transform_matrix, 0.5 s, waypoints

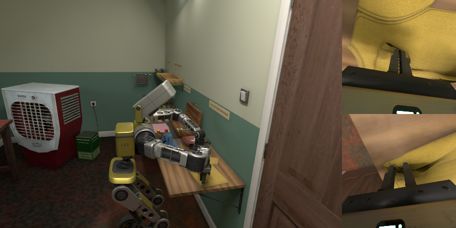R 401 -192 774, 0 0 -100, -2 100 0, 21. L 450 45 774, -1 0 -100, 1 -100 0, 4. Base. Camera -30 -1246 1570, 19 93 -31, 98 -19 3
right matrix: -1.000 -0.019 -0.001 0.401 -0.019 1.000 -0.001 -0.192 0.001 -0.001 -1.000 0.774; gripper: 0.021
left matrix: 1.000 0.014 -0.006 0.450 0.014 -1.000 -0.003 0.045 -0.006 0.003 -1.000 0.774; gripper: 0.004
base: 0.000 0.000 0.000

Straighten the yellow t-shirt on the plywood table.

right matrix: -0.996 -0.018 -0.085 0.425 -0.018 1.000 0.001 -0.192 0.085 0.002 -0.996 0.801; gripper: 0.025
left matrix: 0.996 0.016 -0.089 0.474 0.016 -1.000 -0.002 0.047 -0.089 0.001 -0.996 0.801; gripper: 0.016
